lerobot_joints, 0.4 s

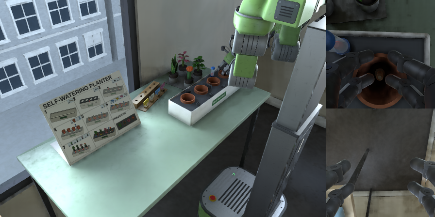R joints 65 -19 84 49 116 152 51, 249 -569 1000, -1 -1 -100, 100 0 -1, 77, tips 18 -46 147, 18 47 147, -18 47 147, -18 -47 147. L joints -63 10 45 46 123 108 -64, 410 -242 915, 42 1 -91, 0 -100 -1, 17, tips 18 16 147, 18 -17 147, -18 -16 147, -18 15 146. Torso joints 769. Base. Camera -309 1069 1744, 54 -58 -61, -73 -68 0
{"right_j1.pos": 65.4, "right_j2.pos": -19.1, "right_j3.pos": 84.2, "right_j4.pos": 49.5, "right_j5.pos": 116.2, "right_j6.pos": 151.8, "right_j7.pos": 51.3, "right_grip.pos": 61, "right_thumb_x.pos": 18.2, "right_thumb_y.pos": -46.4, "right_thumb_z.pos": 146.6, "right_index_x.pos": 18.4, "right_index_y.pos": 47.1, "right_index_z.pos": 147.1, "right_middle_x.pos": -18.4, "right_middle_y.pos": 46.7, "right_middle_z.pos": 146.6, "right_ring_x.pos": -18.4, "right_ring_y.pos": -46.6, "right_ring_z.pos": 146.5, "left_j1.pos": -63.1, "left_j2.pos": 9.8, "left_j3.pos": 44.5, "left_j4.pos": 46.5, "left_j5.pos": 123.0, "left_j6.pos": 108.4, "left_j7.pos": -63.5, "left_grip.pos": 13, "left_thumb_x.pos": 18.5, "left_thumb_y.pos": 16.3, "left_thumb_z.pos": 146.8, "left_index_x.pos": 18.4, "left_index_y.pos": -16.6, "left_index_z.pos": 146.7, "left_middle_x.pos": -18.4, "left_middle_y.pos": -16.4, "left_middle_z.pos": 146.8, "left_ring_x.pos": -18.4, "left_ring_y.pos": 14.8, "left_ring_z.pos": 145.6, "t1.pos": 769.4, "forward.pos": 0.0, "left.pos": 0.0, "turn_left.pos": 0.0}

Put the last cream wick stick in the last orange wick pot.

{"right_j1.pos": 65.4, "right_j2.pos": -19.1, "right_j3.pos": 84.2, "right_j4.pos": 49.5, "right_j5.pos": 116.2, "right_j6.pos": 151.7, "right_j7.pos": 51.3, "right_grip.pos": 61, "right_thumb_x.pos": 18.0, "right_thumb_y.pos": -46.6, "right_thumb_z.pos": 146.6, "right_index_x.pos": 18.4, "right_index_y.pos": 46.7, "right_index_z.pos": 147.1, "right_middle_x.pos": -18.4, "right_middle_y.pos": 47.2, "right_middle_z.pos": 146.5, "right_ring_x.pos": -18.4, "right_ring_y.pos": -46.3, "right_ring_z.pos": 146.5, "left_j1.pos": -63.1, "left_j2.pos": 9.7, "left_j3.pos": 45.7, "left_j4.pos": 46.5, "left_j5.pos": 122.2, "left_j6.pos": 109.8, "left_j7.pos": -64.6, "left_grip.pos": 13, "left_thumb_x.pos": 18.5, "left_thumb_y.pos": 16.1, "left_thumb_z.pos": 146.9, "left_index_x.pos": 18.4, "left_index_y.pos": -16.2, "left_index_z.pos": 146.9, "left_middle_x.pos": -18.4, "left_middle_y.pos": -16.7, "left_middle_z.pos": 146.8, "left_ring_x.pos": -18.4, "left_ring_y.pos": 20.9, "left_ring_z.pos": 147.6, "t1.pos": 769.4, "forward.pos": 0.1, "left.pos": -0.1, "turn_left.pos": 0.0}
